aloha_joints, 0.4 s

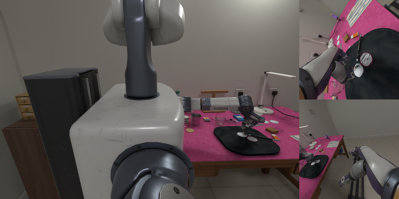R joints 56 40 -34 129 -123 80 -92, 508 -66 305, 10 74 -67, 99 -11 2, 96, tips 15 -12 123, 21 106 124, 4 106 125, -13 107 122, -28 104 102. L joints 54 52 -49 80 32 -74 31, 656 467 72, -7 30 -95, -97 -26 -1, 9, tips 18 -30 107, 18 -64 108, 6 -44 74, -10 -40 66, -21 -39 60. Torso joints 605. Base. Camera 70 -315 533, -1 95 -32, 100 0 -3
[0.947, 0.905, -0.861, 1.397, 0.565, -1.289, 0.545, 0.09, 0.018, -0.030, 0.107, 0.018, -0.064, 0.108, 0.006, -0.044, 0.074, -0.010, -0.040, 0.066, -0.021, -0.039, 0.060, 0.976, 0.706, -0.586, 2.244, -2.153, 1.389, -1.598, 1.00, 0.015, -0.012, 0.123, 0.021, 0.106, 0.124, 0.004, 0.106, 0.125, -0.013, 0.107, 0.122, -0.028, 0.104, 0.102, 0.605, 0.000, 0.000, 0.000]

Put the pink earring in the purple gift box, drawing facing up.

[0.917, 0.910, -0.872, 1.390, 0.539, -1.244, 0.542, 0.06, 0.018, -0.031, 0.107, 0.018, -0.063, 0.108, 0.006, -0.044, 0.075, -0.009, -0.040, 0.066, -0.021, -0.039, 0.059, 0.976, 0.706, -0.586, 2.244, -2.153, 1.390, -1.598, 1.00, 0.015, -0.012, 0.123, 0.021, 0.106, 0.124, 0.004, 0.106, 0.125, -0.013, 0.107, 0.122, -0.028, 0.104, 0.102, 0.605, 0.000, 0.000, 0.000]
